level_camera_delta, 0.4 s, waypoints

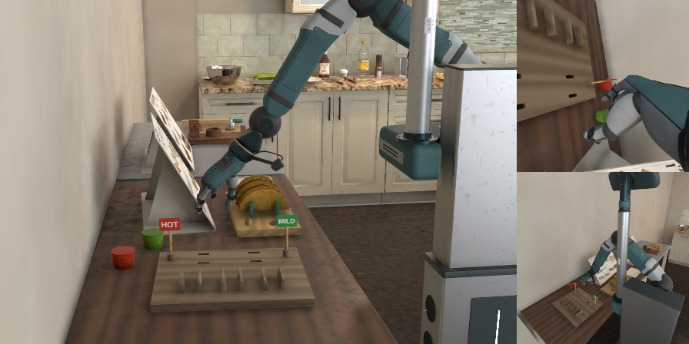R -109 470 1517, -19 91 37, -81 7 -59, 45, tips 16 5 125, 15 88 126, 6 44 74. Base. Camera 597, 0 25 97, 100 1 0

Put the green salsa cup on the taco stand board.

R360539554520488525501t500500500i500499500m500500500 B500500500
